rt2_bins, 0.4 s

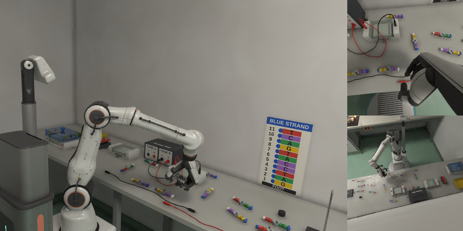R 426 -231 111, -30 58 -76, 75 -36 -56, 12, tips 24 43 154, 25 91 156, 9 62 105, -14 57 93, -30 55 84. Base. Camera -588 -926 720, 80 56 -21, 59 -81 7

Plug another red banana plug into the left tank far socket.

0 124 118 115 122 84 167 233 128 128 128 128 128 128 128 128 128 128 128 128 128 128 128 128 128 128
